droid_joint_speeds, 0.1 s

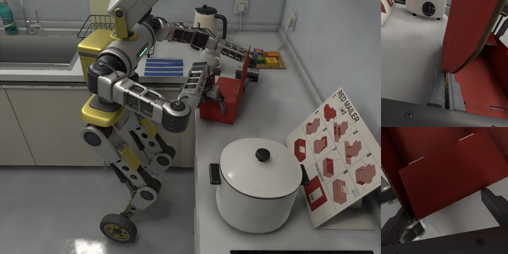R joints 81 18 -89 111 -110 79 16, 384 39 73, 20 22 -95, 96 -24 14, 110. L joints 57 47 -68 45 -29 92 -109, 496 262 54, -5 -97 -24, -100 5 1, 3. Torso joints 357. Base. Camera 573 -1060 896, -18 74 -64, 97 26 2

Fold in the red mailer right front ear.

[0.21, -0.24, -0.06, -0.23, 0.29, 0.19, -0.07, 0.00, 0.02, 0.05, 0.01, 0.09, 0.01, -0.02, 0.06, 1.00, -0.024, 0.000, 0.000, 0.00]
